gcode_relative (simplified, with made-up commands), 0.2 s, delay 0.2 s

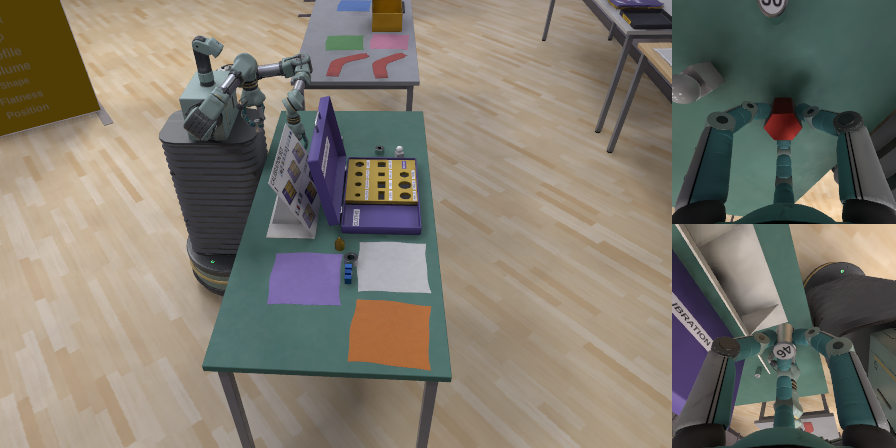R 300 -300 340, 5 0 -100, -65 76 -3, 20, tips 0 -17 146, 16 10 147, -15 9 146. L 391 -14 31, 0 0 -100, -62 -78 0, 31, tips 0 23 147, 21 -13 146, -20 -12 146. Base. Camera 764 -2053 1354, -8 75 -66, 100 7 -4

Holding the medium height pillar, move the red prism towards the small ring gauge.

T1 G91 G1 X0.0 Y0.0 Z0.0 A0.0 B0.0 C0.0 S5.3
T2 G91 G1 X8.9 Y14.3 Z22.6 A0.0 B0.3 C0.6 S16.3
T2 M100 (thumb) 0.0 -2.2 -0.5
T2 M100 (index) -2.6 0.5 -1.2
T2 M100 (middle) 1.8 0.2 -0.5
